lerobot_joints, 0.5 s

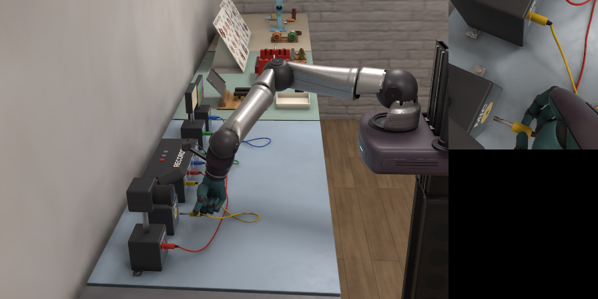R joints 18 88 75 85 77 -70 -7, 617 226 40, 35 57 -75, 0 -79 -61, 1, tips 18 34 106, 18 57 108, 6 45 62, -10 43 56, -22 42 51. Torso joints 806. Base. Camera 363 1521 864, 12 -90 -42, -99 -11 -4
{"j1.pos": 17.9, "j2.pos": 88.4, "j3.pos": 74.7, "j4.pos": 84.6, "j5.pos": 77.0, "j6.pos": -70.4, "j7.pos": -6.6, "grip.pos": 1, "thumb_x.pos": 17.7, "thumb_y.pos": 34.5, "thumb_z.pos": 105.9, "index_x.pos": 18.4, "index_y.pos": 56.9, "index_z.pos": 107.9, "middle_x.pos": 6.5, "middle_y.pos": 44.8, "middle_z.pos": 62.5, "ring_x.pos": -9.8, "ring_y.pos": 43.4, "ring_z.pos": 55.6, "little_x.pos": -22.0, "little_y.pos": 41.6, "little_z.pos": 50.6, "t1.pos": 806.3, "forward.pos": 0.0, "left.pos": 0.0, "turn_left.pos": 0.0}

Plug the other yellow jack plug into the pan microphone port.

{"j1.pos": 18.1, "j2.pos": 88.3, "j3.pos": 74.7, "j4.pos": 84.8, "j5.pos": 77.0, "j6.pos": -70.4, "j7.pos": -6.6, "grip.pos": 0, "thumb_x.pos": 19.2, "thumb_y.pos": 41.7, "thumb_z.pos": 102.3, "index_x.pos": 20.3, "index_y.pos": 49.7, "index_z.pos": 103.6, "middle_x.pos": 6.5, "middle_y.pos": 44.8, "middle_z.pos": 62.0, "ring_x.pos": -9.9, "ring_y.pos": 43.6, "ring_z.pos": 55.5, "little_x.pos": -21.6, "little_y.pos": 41.7, "little_z.pos": 50.9, "t1.pos": 806.1, "forward.pos": 0.2, "left.pos": 0.1, "turn_left.pos": 0.0}
